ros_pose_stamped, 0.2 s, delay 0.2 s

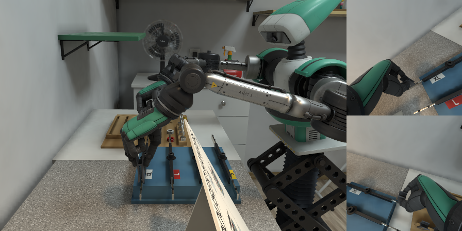R 595 177 129, 1 49 -87, 100 -1 0, 2, tips 15 34 124, 16 57 126, 6 45 63, -10 43 56, -22 41 51. L 597 474 129, 0 -6 -100, -100 1 0, 1, tips 16 -35 124, 16 -58 125, 6 -45 63, -10 -43 56, -22 -42 51. Base. Camera 553 1062 421, -4 -95 -30, -100 4 2
right_pose: {position: {x: 0.5950, y: 0.1774, z: 0.1286}, orientation: {x: -0.688, y: -0.681, z: -0.179, w: 0.176}}
right_gripper: {position: 0.0018}
right_thumb: {thumb_x: 0.0154, thumb_y: 0.0339, thumb_z: 0.1241}
right_index: {index_x: 0.0159, index_y: 0.0569, index_z: 0.1255}
right_middle: {middle_x: 0.0064, middle_y: 0.0447, middle_z: 0.0631}
right_ring: {ring_x: -0.0099, ring_y: 0.0430, ring_z: 0.0558}
right_little: {little_x: -0.0216, little_y: 0.0413, little_z: 0.0510}
left_pose: {position: {x: 0.5970, y: 0.4742, z: 0.1286}, orientation: {x: 0.704, y: -0.710, z: 0.021, w: 0.019}}
left_gripper: {position: 0.0012}
left_thumb: {thumb_x: 0.0157, thumb_y: -0.0355, thumb_z: 0.1238}
left_index: {index_x: 0.0162, index_y: -0.0584, index_z: 0.1253}
left_middle: {middle_x: 0.0064, middle_y: -0.0449, middle_z: 0.0627}
left_ring: {ring_x: -0.0105, ring_y: -0.0431, ring_z: 0.0562}
left_little: {little_x: -0.0219, little_y: -0.0415, little_z: 0.0509}
base: {forward: 0.0000, left: 0.0000, turn_left: 0.000}

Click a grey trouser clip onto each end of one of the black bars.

right_pose: {position: {x: 0.5952, y: 0.1793, z: 0.1136}, orientation: {x: -0.688, y: -0.681, z: -0.178, w: 0.174}}
right_gripper: {position: 0.0001}
right_thumb: {thumb_x: 0.0163, thumb_y: 0.0451, thumb_z: 0.1207}
right_index: {index_x: 0.0177, index_y: 0.0448, index_z: 0.1212}
right_middle: {middle_x: 0.0063, middle_y: 0.0446, middle_z: 0.0629}
right_ring: {ring_x: -0.0100, ring_y: 0.0433, ring_z: 0.0556}
right_little: {little_x: -0.0209, little_y: 0.0404, little_z: 0.0518}
left_pose: {position: {x: 0.5937, y: 0.4754, z: 0.1155}, orientation: {x: 0.713, y: -0.701, z: 0.030, w: -0.004}}
left_gripper: {position: 0.0004}
left_thumb: {thumb_x: 0.0172, thumb_y: -0.0466, thumb_z: 0.1200}
left_index: {index_x: 0.0177, index_y: -0.0482, index_z: 0.1220}
left_middle: {middle_x: 0.0063, middle_y: -0.0449, middle_z: 0.0626}
left_ring: {ring_x: -0.0107, ring_y: -0.0434, ring_z: 0.0561}
left_little: {little_x: -0.0215, little_y: -0.0415, little_z: 0.0508}
base: {forward: -0.0001, left: -0.0001, turn_left: 0.000}
